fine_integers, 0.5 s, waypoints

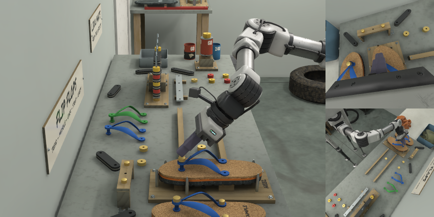R 847 288 115, 67 -6 -74, -9 -100 0, 0. Camera 975 1447 711, -6 -92 -38, -100 7 0
84679,28782,11490,28954,-1246,11208,0

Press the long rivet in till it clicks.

84690,28785,10270,29004,-1142,11130,23
